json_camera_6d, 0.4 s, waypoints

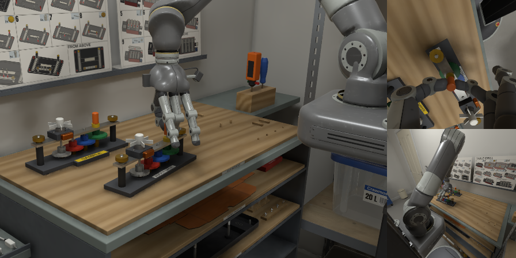R -67 5 1180, 0 97 26, 46 23 -86, 11, tips 0 -19 157, 30 100 174, 0 15 159, -30 111 168. Base. Camera 1375, 4 -95 -32
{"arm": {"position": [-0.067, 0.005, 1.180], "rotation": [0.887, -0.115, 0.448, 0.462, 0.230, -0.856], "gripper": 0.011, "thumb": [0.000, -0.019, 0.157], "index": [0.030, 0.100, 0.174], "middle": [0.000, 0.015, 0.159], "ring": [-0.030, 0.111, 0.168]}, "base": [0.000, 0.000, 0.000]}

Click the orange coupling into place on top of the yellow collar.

{"arm": {"position": [-0.068, 0.021, 1.185], "rotation": [0.887, -0.116, 0.447, 0.462, 0.229, -0.857], "gripper": 0.000, "thumb": [0.000, 0.000, 0.146], "index": [0.030, 0.095, 0.176], "middle": [0.000, -0.015, 0.138], "ring": [-0.030, 0.107, 0.170]}, "base": [0.000, 0.000, -0.001]}
